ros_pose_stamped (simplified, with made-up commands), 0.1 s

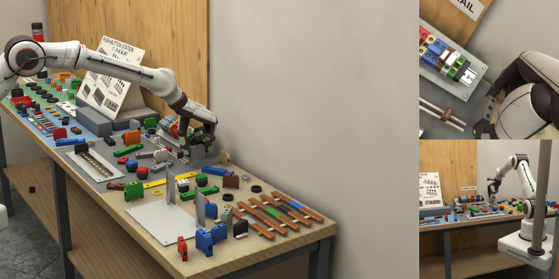R 753 -375 835, 1 0 -100, 92 -39 0, 30, tips 21 31 177, 22 101 178, 9 62 98, -14 57 88, -30 57 79. Base. Camera -709 -1437 1532, 77 53 -34, 57 -82 0
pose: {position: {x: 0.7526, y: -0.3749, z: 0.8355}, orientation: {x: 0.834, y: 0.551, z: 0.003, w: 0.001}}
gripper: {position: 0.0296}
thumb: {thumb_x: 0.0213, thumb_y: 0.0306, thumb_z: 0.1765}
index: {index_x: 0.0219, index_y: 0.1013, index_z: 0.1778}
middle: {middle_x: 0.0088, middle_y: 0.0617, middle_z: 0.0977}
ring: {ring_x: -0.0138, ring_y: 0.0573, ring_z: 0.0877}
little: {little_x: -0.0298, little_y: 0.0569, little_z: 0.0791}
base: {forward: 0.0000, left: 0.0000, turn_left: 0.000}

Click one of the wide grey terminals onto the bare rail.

pose: {position: {x: 0.7498, y: -0.3696, z: 0.8742}, orientation: {x: 0.834, y: 0.551, z: 0.002, w: 0.000}}
gripper: {position: 0.0145}
thumb: {thumb_x: 0.0241, thumb_y: 0.0594, thumb_z: 0.1695}
index: {index_x: 0.0253, index_y: 0.0729, index_z: 0.1702}
middle: {middle_x: 0.0088, middle_y: 0.0617, middle_z: 0.0937}
ring: {ring_x: -0.0138, ring_y: 0.0583, ring_z: 0.0837}
little: {little_x: -0.0298, little_y: 0.0578, little_z: 0.0761}
base: {forward: 0.0001, left: -0.0001, turn_left: 0.000}
